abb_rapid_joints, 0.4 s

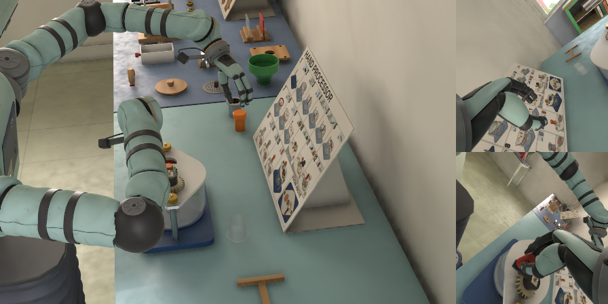R joints 86 43 -62 119 108 -69 21, 362 46 196, 0 3 -100, -1 100 3, 14, tips 13 26 104, 20 52 105, 5 53 105. L joints 80 75 -71 81 146 -52 -34, 604 264 206, 14 -21 -97, -55 79 -26, 38, tips 13 -14 104, 20 -64 105, 5 -65 105. Torso joints 236. Base. Camera 419 -1298 1082, 8 83 -55, 99 -12 -4
T_ROB_R: MoveAbsJ [86.0,43.4,-62.4,118.8,107.9,-69.1,21.4], vmax, fine, tool0;
T_ROB_R: g_MoveTo 14.4;
T_ROB_R: Set_thumb [13.2,25.7,104.1];
T_ROB_R: Set_index [19.7,52.1,105.0];
T_ROB_R: Set_middle [5.0,53.3,105.1];
T_ROB_L: MoveAbsJ [80.3,75.3,-70.7,81.2,145.5,-52.2,-33.9], vmax, fine, tool0;
T_ROB_L: g_MoveTo 38.0;
T_ROB_L: Set_thumb [13.2,-13.9,104.4];
T_ROB_L: Set_index [20.3,-64.4,105.3];
T_ROB_L: Set_middle [5.5,-64.7,105.5];
Set_torso [235.6];
Set_base [0.0,0.0,0.0];

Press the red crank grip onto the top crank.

T_ROB_R: MoveAbsJ [85.4,43.3,-62.6,118.9,107.3,-68.9,21.2], vmax, fine, tool0;
T_ROB_R: g_MoveTo 0.6;
T_ROB_R: Set_thumb [13.2,40.7,100.1];
T_ROB_R: Set_index [18.5,45.3,102.7];
T_ROB_R: Set_middle [4.8,45.4,102.0];
T_ROB_L: Set_thumb [13.9,-13.9,104.4];
T_ROB_L: Set_index [20.3,-64.2,105.3];
Set_base [0.0,0.1,0.0];
